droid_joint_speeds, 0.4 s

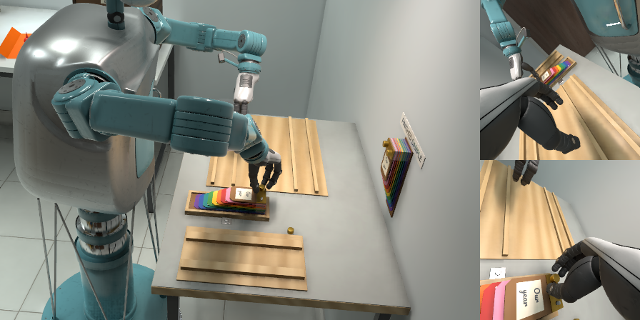R joints 120 35 -130 123 53 -33 62, 448 -84 61, 0 -1 -100, 68 73 -1, 21, tips 15 28 124, 24 65 125, 6 65 125. L joints 56 57 -46 126 95 -75 -31, 375 166 98, 0 0 -100, -1 100 0, 65, tips 15 -7 124, 21 -86 125, 4 -86 125. Torso joints 271. Base. Camera 390 -1080 808, 0 83 -56, 100 5 7

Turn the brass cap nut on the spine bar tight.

[0.23, -0.15, -0.33, -0.14, 0.51, 0.57, -0.76, 0.78, 0.000, 0.000, 0.000, 0.000, 0.000, 0.000, 0.000, -0.002, 0.002, 0.00, 0.00, 0.00, 0.00, 0.00, 0.00, 0.00, 0.32, 0.000, 0.000, 0.000, 0.000, 0.000, 0.000, 0.000, 0.000, 0.000, 0.000, 0.000, 0.000, 0.000]
